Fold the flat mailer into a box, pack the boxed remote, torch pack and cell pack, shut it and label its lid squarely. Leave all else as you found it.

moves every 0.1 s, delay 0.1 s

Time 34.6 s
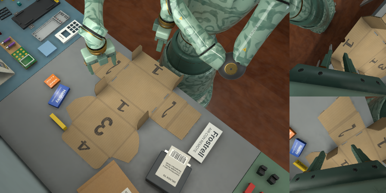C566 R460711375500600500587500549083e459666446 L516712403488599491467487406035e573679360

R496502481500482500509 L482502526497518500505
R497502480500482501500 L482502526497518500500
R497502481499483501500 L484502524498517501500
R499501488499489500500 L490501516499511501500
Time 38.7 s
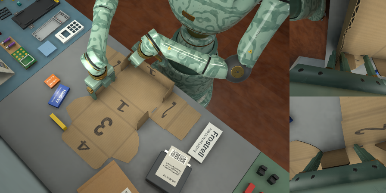C566 R459734364500600500564499577099e470668434 L490727392466591525435497424014e576676355

L501503500502500500486
L502501502
R500508501 L502502502
L502503502
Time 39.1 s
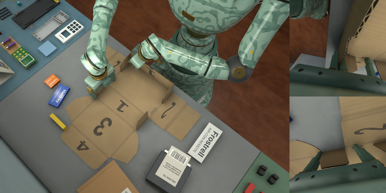C566 R459734364500600500564499577100e470668434 L490728393466590528435499424003e578677355

R500499500 L502504501
R499482500
R498474499 L502504501
R499482499
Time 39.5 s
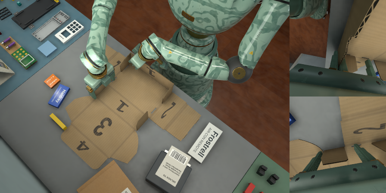C566 R458728364500600500564500577100e468667436 L490728393466590528435499424003e578677355

hold
hold
hold
hold
R502498501500501500500
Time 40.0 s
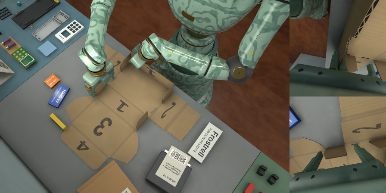C566 R458727364500600500564500577100e468667436 L490728393465590527435499424003e578677355

R504498503
R505499505500501500500
R506499506
R506494506
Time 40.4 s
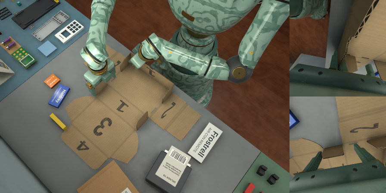C566 R460726366500600499565501576100e467668438 L490728393465590527435499424003e578677355

R507489507
R508487509
R509488511
R511489513
